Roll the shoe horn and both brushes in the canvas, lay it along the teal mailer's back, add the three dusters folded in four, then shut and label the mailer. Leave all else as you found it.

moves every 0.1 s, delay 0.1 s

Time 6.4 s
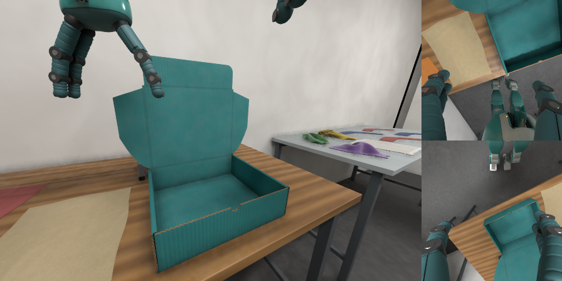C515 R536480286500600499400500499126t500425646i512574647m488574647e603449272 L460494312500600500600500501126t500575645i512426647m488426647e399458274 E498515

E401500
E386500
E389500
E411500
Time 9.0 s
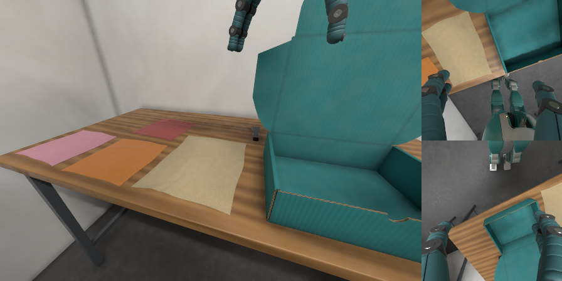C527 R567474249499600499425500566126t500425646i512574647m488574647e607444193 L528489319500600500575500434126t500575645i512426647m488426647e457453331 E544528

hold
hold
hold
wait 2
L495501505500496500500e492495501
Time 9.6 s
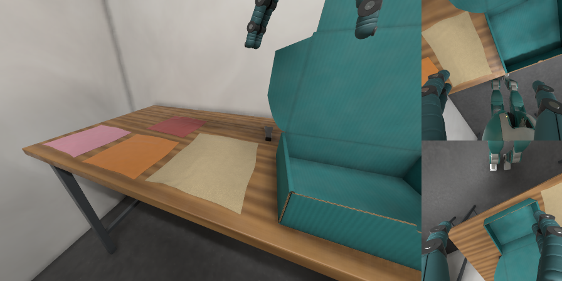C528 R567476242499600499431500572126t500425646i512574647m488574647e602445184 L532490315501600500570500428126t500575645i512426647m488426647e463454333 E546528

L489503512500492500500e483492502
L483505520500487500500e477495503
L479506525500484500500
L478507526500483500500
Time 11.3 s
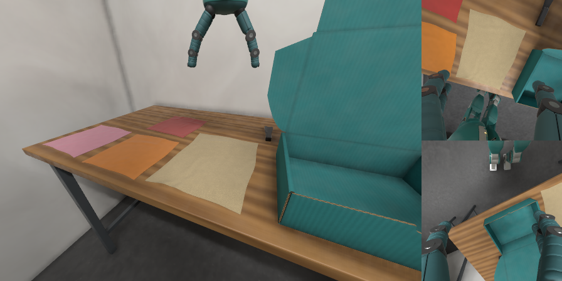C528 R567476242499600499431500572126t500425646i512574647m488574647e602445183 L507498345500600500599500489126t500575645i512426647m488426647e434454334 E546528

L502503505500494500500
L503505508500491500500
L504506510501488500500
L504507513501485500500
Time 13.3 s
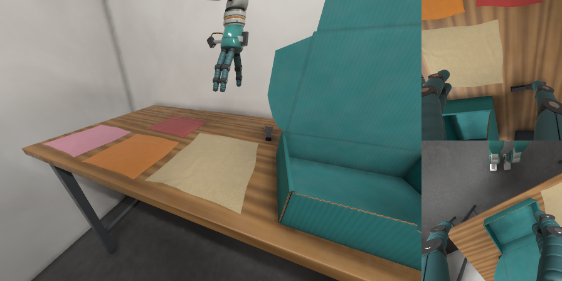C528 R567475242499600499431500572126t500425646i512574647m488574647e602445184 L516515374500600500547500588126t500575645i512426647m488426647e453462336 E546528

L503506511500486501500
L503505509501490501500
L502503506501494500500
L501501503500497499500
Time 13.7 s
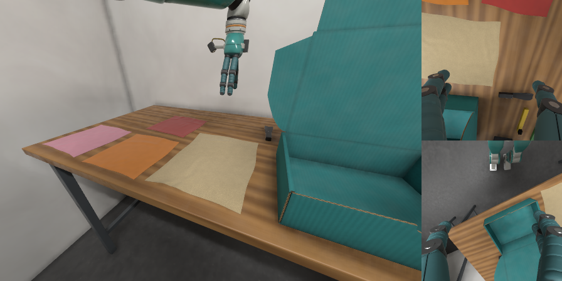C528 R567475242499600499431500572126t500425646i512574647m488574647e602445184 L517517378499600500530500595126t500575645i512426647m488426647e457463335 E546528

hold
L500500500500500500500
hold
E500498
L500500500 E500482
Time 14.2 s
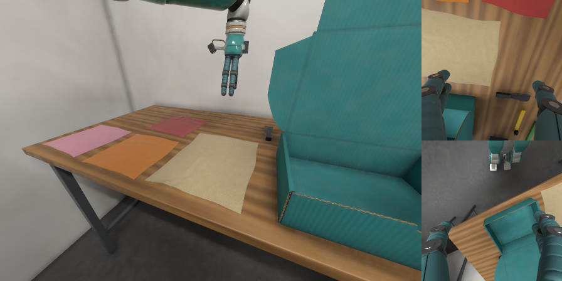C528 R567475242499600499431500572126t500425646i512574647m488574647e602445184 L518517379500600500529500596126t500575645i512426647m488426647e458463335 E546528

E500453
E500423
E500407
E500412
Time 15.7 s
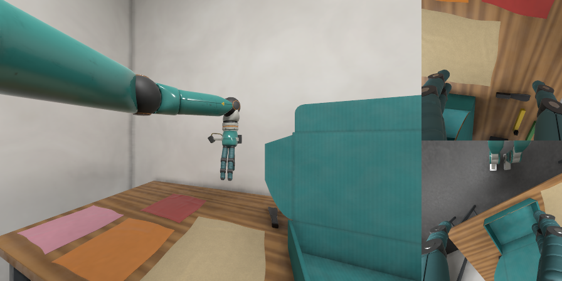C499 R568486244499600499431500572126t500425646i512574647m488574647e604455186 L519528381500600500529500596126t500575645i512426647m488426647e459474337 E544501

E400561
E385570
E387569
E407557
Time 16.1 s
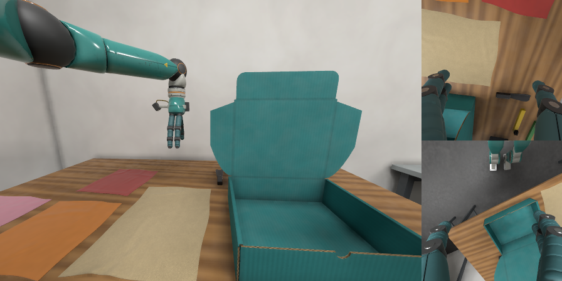C511 R559482260499600499412500547126t500425646i512574647m488574647e611452215 L471524375500600500498500600126t500575645i512426647m488426647e427470315 E520516

E441536
hold
hold
hold
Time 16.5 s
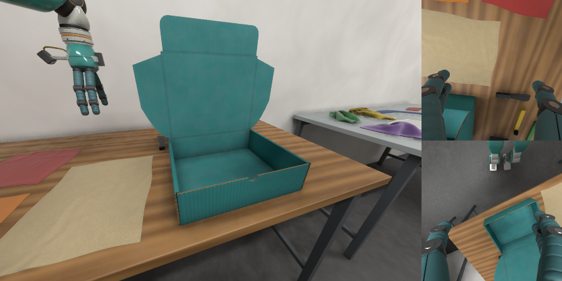C524 R543479282500600499401500511126t500425646i512574647m488574647e608448260 L418521356500600500461500592126t500575645i512426647m488426647e400467284 E505525

hold
hold
hold
L503502491500500499500
L507505482501501497500
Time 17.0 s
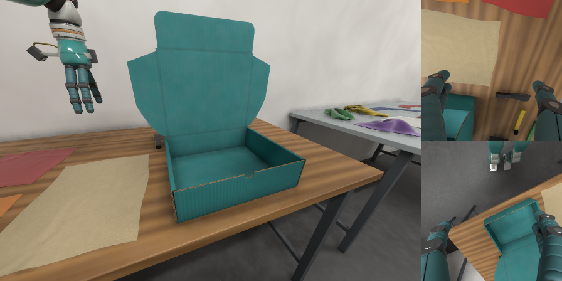C524 R542478283500600499400500509126t500425646i512574647m488574647e607448262 L416521354500600500459500591126t500575645i512426647m488426647e398466282 E505525

L512508471502503495500
L516511463502504494500
L521514460502505492500
L526517459503505491500
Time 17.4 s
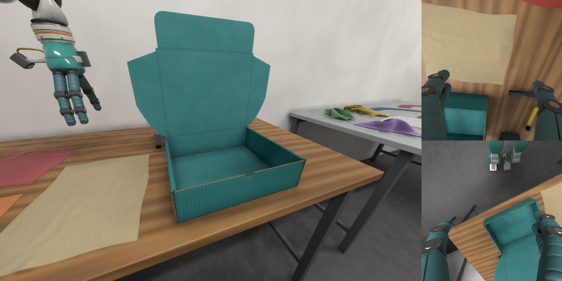C524 R542478283500600499400500509126t500425646i512574647m488574647e607448262 L423526338509600503464500593126t500575645i512426647m488426647e383468270 E505525

L528519464503505490500
L526521471502506491500
L525523479502505492500
L526524487502503494500
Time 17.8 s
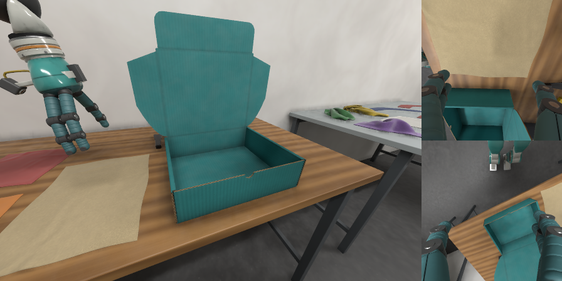C524 R542478283500600499400500509126t500425646i512574647m488574647e607448263 L435535325522597507472500596126t500575645i512426647m488426647e377471263 E505525

L528525494
L532528497500501499500
L535530501
L538532504e523519522
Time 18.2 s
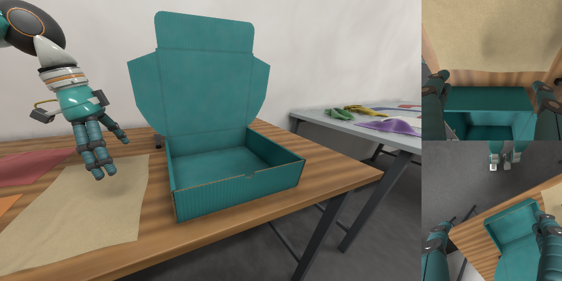C524 R542478283500600499400500509126t500425646i512574647m488574647e607448262 L449547324524597507473500596126t500575645i512426647m488426647e382478269 E505525

L537530506
L533526507
L525521507
L517515506
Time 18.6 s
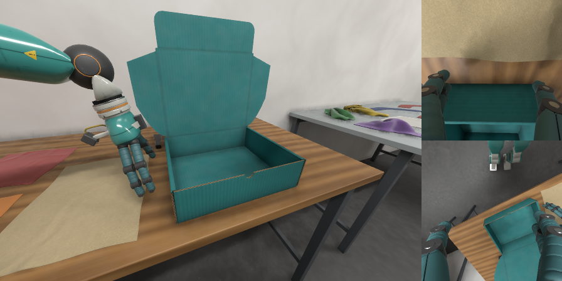C524 R542478283500600499400500509126t500425646i512574647m488574647e607448262 L463559327524597507473500596126t500575645i512426647m488426647e392486277 E505525

L509507503
hold
hold
hold
hold
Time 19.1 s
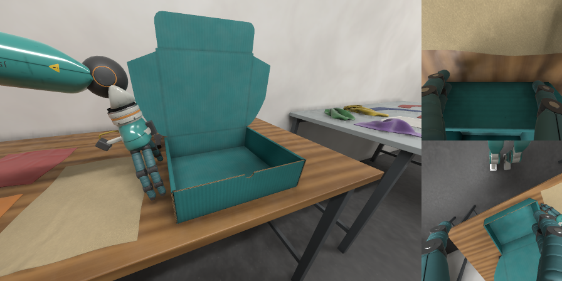C524 R542478283500600499400500509126t500425646i512574647m488574647e607448262 L466561328525597507473500596126t500575645i512426647m488426647e394488278 E505525

L502500501
L504500502
L505500502
L505500502
L505500502
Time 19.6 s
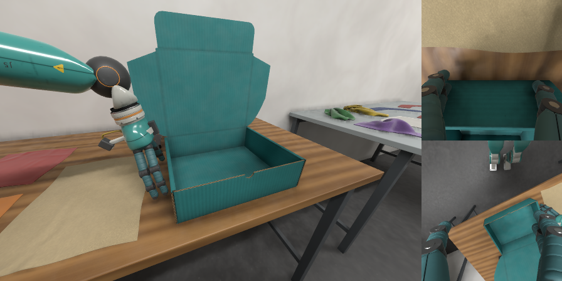C524 R542478283500600499400500509126t500425646i512574647m488574647e607448262 L467561328525597507473500596126t500575645i512426647m488426647e396488279 E505525

L506500502
L506500502
L506500502500500499500
L505500502
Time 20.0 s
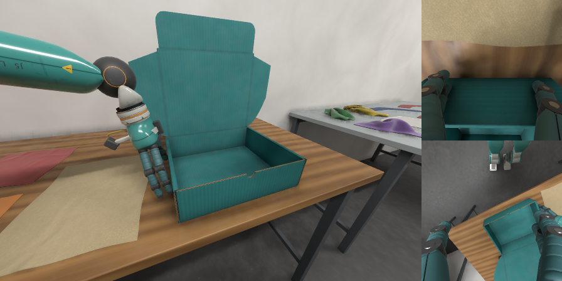C524 R542478283500600499400500509126t500425646i512574647m488574647e607448262 L470561329525597507473500596126t500575645i512426647m488426647e398488280 E505525

L505500502
L506500502
L506500502
L505500502
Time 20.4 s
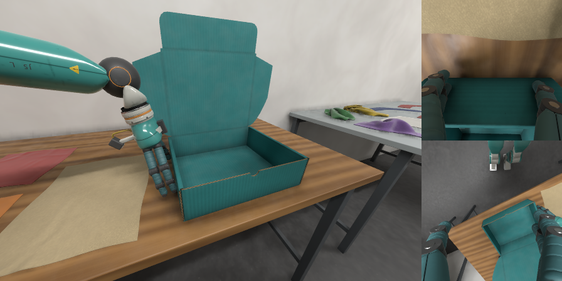C524 R542478283500600499400500509126t500425646i512574647m488574647e607448262 L472561330525596507473500596126t500575645i512426647m488426647e400489282 E505525

L503500501
hold
hold
L502500501
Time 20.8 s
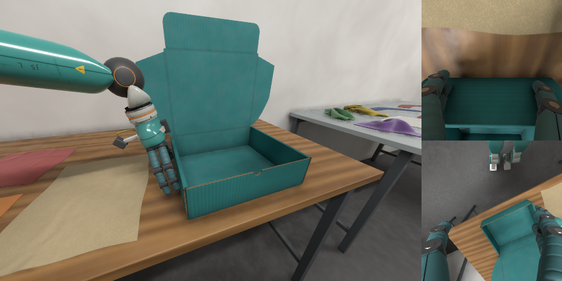C524 R542478283500600499400500509126t500425646i512574647m488574647e607448262 L473561330525596507473500596126t500575645i512426647m488426647e401489282 E505525

L506500502
L510500503
L513500504
L515500505
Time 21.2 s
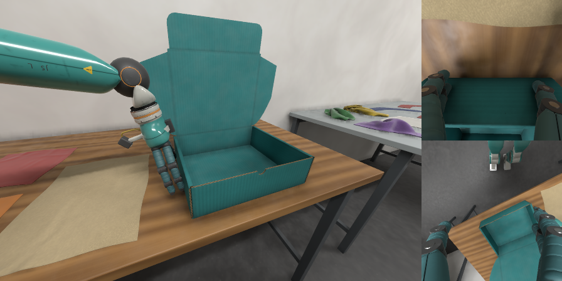C524 R542478283500600499400500509126t500425646i512574647m488574647e607448262 L476561331525596507473500596126t500575645i512426647m488426647e403490283 E505525

L517500506
L517500506
L518500506
L518500506
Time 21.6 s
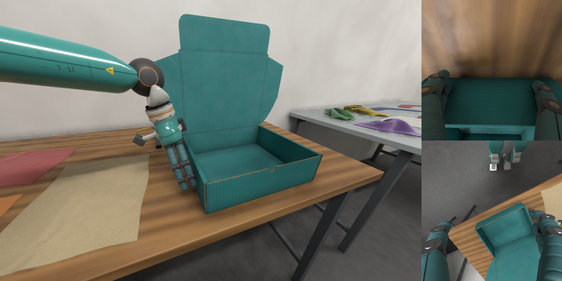C524 R542478283500600499400500509126t500425646i512574647m488574647e607448262 L485561334525596507473500596126t500575645i512426647m488426647e411491286 E505525

L518500507
L517500507
L518500506
L518500506
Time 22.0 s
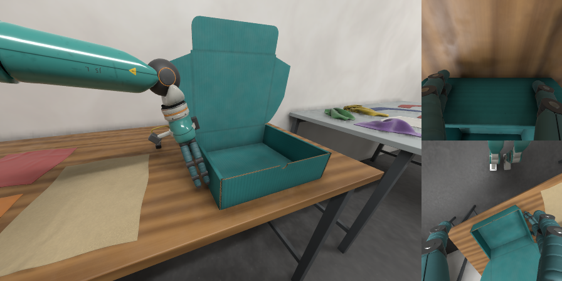C524 R542478283500600499400500509126t500425646i512574647m488574647e607448262 L492561337525596507473500596126t500575645i512426647m488426647e419492289 E505525

L517500506
L517500506
L517500506
L518500506
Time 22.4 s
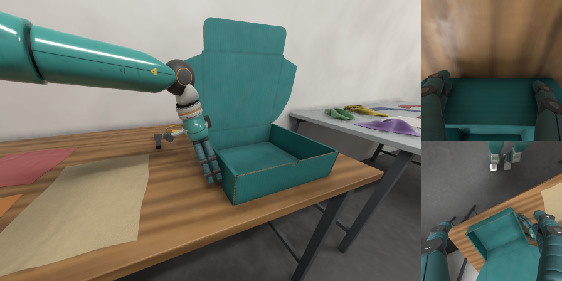C524 R542478283500600499400500509126t500425646i512574647m488574647e607448262 L500561340525597507473500596126t500575645i512426647m488426647e427492291 E505525

L518500506
L516500505
L513500505
L510500504
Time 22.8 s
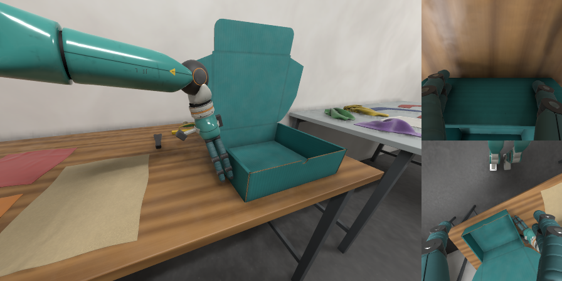C524 R542478283500600499400500509126t500425646i512574647m488574647e607448262 L507561342525597507473500596126t500575645i512426647m488426647e435492291 E505525

L508500502
L504500501
hold
hold
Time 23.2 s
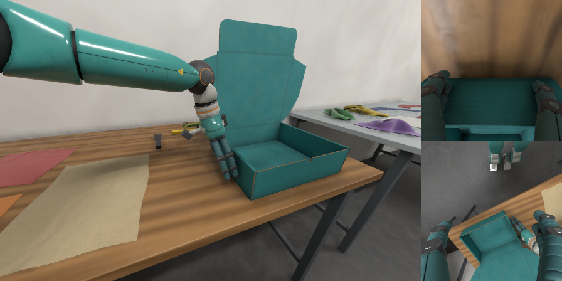C524 R542478283500600499400500509126t500425646i512574647m488574647e607448262 L509561343525596507473500596126t500575645i512426647m488426647e437492292 E505525

L494496498
L488491496500501501500
L480486494
L475481491
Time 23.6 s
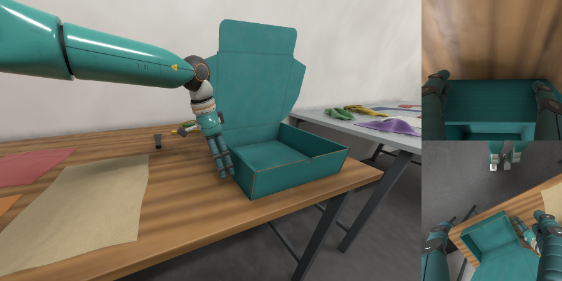C524 R542478283500600499400500509126t500425646i512574647m488574647e607448262 L504557341525597507474500597126t500575645i512426647m488426647e431490292 E505525

L468478490500499500500
L463476490
L459475492500499499500
L458475495500498498500
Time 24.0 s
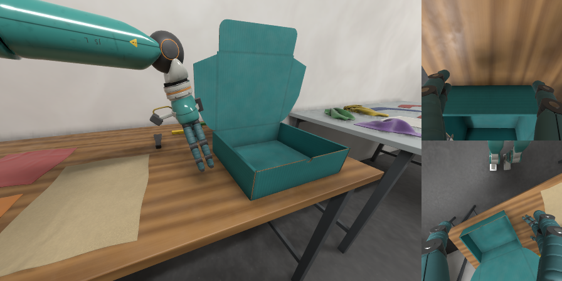C524 R542478283500600499400500509126t500425646i512574647m488574647e607448262 L488546337525596508473499596126t500575645i512426647m488426647e413484289 E505525

L456476498500497498500
L457478502500497498500
L458480506500498498500
L461481510500498498500
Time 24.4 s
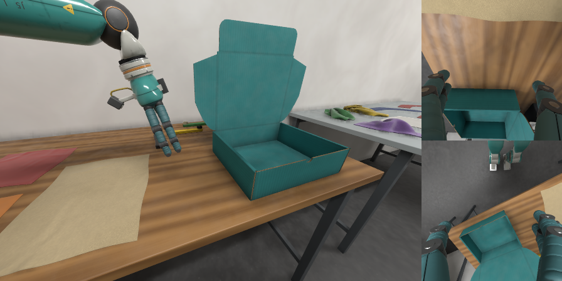C524 R542478283500600499400500509126t500425646i512574647m488574647e607448262 L471537337528596510469499595126t500575645i512426647m488426647e401480283 E505525

L465483514501497499500
L467486518502496500500
L468487525503496499500
L468488531503496499500
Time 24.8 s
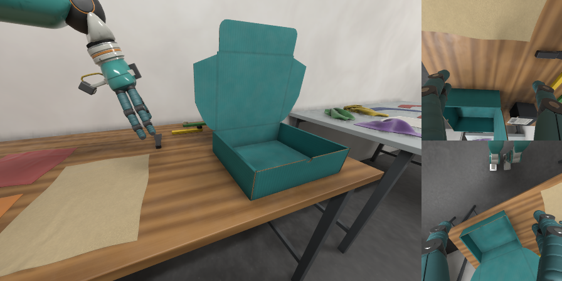C524 R542478283500600499400500509126t500425646i512574647m488574647e607448262 L456530344529595513464498593126t500575645i512426647m488426647e393476279 E505525

L472491532503496500500
L477493530502497500500
L482495525502498500500
L489497518502498500500
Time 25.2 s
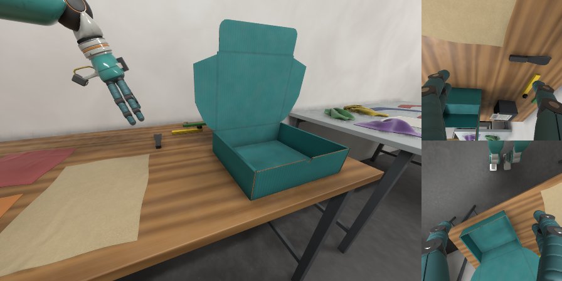C524 R542478283500600499400500509126t500425646i512574647m488574647e607448262 L443526359529594518459495591126t500575645i512426647m488426647e395475280 E505525

L495499509
hold
L500500500
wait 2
L499500499 B500500499
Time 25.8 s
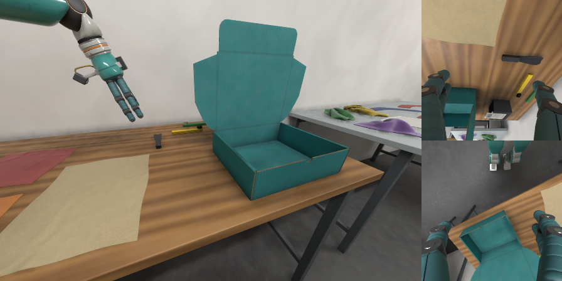C524 R542478283500600499400500509126t500425646i512574647m488574647e607448262 L442526361529594519458494591126t500575645i512426647m488426647e396475281 E505525

L497500497500499500500 B501500498
L495500495 B503500496
L492500495500499500500 B504500494
L490501494500498500500 B504500492
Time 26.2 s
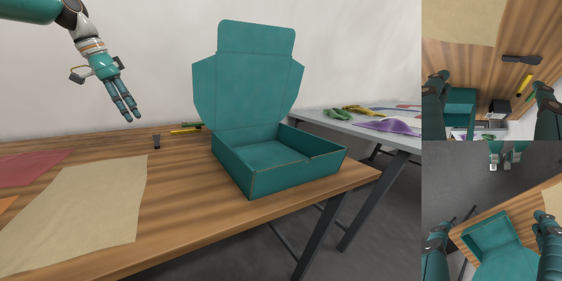C525 R540475283500600499401500510126t500425646i512574647m488574647e605444262 L439522361529594520458494591126t500575645i512426647m488426647e392471281 E505525

L489500491500498500500 B505500490
L487499489500498500500 B506500489
L486500488500497500500e485494487 B506500488
L485501486499497500500 B507500486
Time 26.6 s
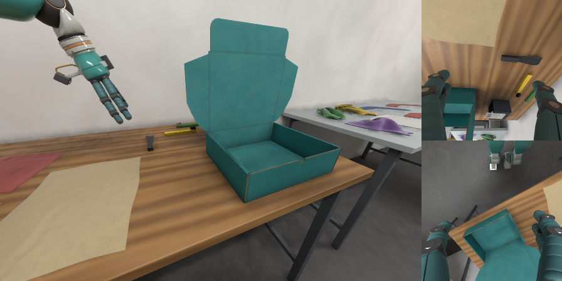C525 R538478283500600499400500510126t500425646i512574647m488574647e603447262 L432525356528594521455494589126t500575645i512426647m488426647e385474276 E505525

L483500484500497500500 B508500485
L481501483500497500500 B509500484
L480500482500496500500 B510500482
L480499480500496499500 B510500481
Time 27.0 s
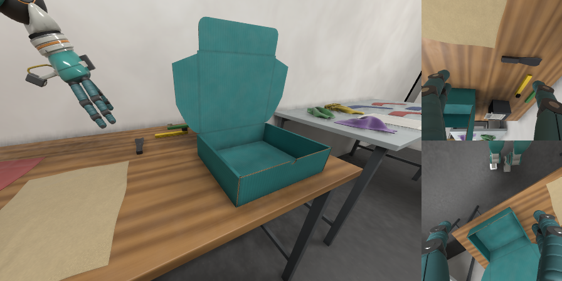C524 R539477280500600499401500511126t500425646i512574647m488574647e604446258 L425524347527594522451493587126t500575645i512426647m488426647e376470267 E505525

L479500478499496499500 B511500480
L478500477499496500500 B511500479
L477500477500496500500 B512500478
L477500475500496500500 B512500478
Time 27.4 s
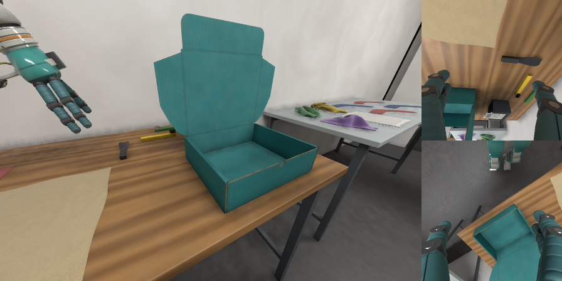C525 R541476283500600499401500511126t500425646i512574647m488574647e606445261 L417523339526594524445494583126t500575645i512426647m488426647e370465257 E505525

L477500474500495500500 B512500477
L478500473500495500500 B512500476
L478500471499495500500 B513500476
L478500471499495500500 B513500477
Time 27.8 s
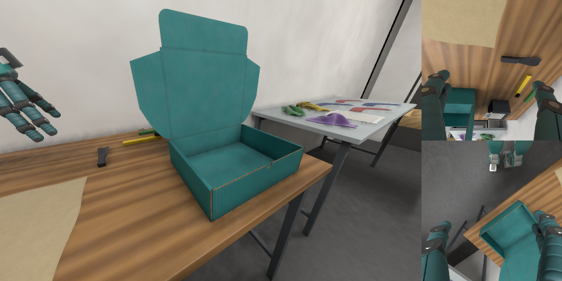C525 R542476281500600499401500510126t500425646i512574647m488574647e606445259 L408523326524594526440493580126t500575645i512426647m488426647e365460243 E505525

L478500471500495500500 B513499476
L479500471500496500500 B513499476
L481500471499496500500 B512500477
L481500470499495500500 B512500477
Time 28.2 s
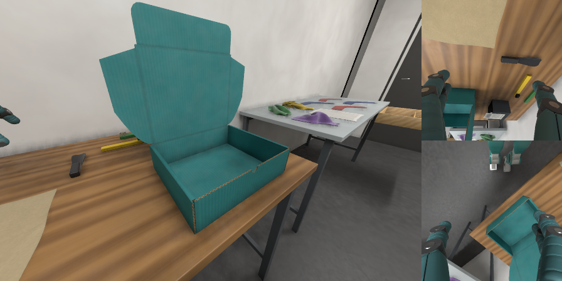C525 R540479286500600499401500511126t500425646i512574647m488574647e605448263 L396526317522594527434494574126t500575645i512426647m488426647e361452233 E505525

L481500471500495500500 B512500477
L482499471500496500500 B512500477
L484500472500496500500 B512500478
L485500473500496500500 B511500479
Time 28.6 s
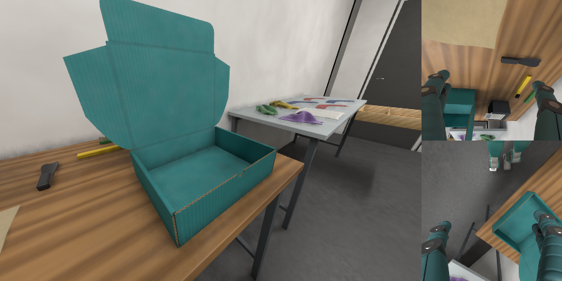C525 R541478284500600499401500511126t500425646i512574647m488574647e606447262 L389525303520594529429494570126t500575645i512426647m488426647e364440219 E505525

L486500475500496499500 B510500481
L487500475500496499500e507488479 B510500482
L488500475500496500500e507490479 B510500482
L489500478499497500500 B509500483
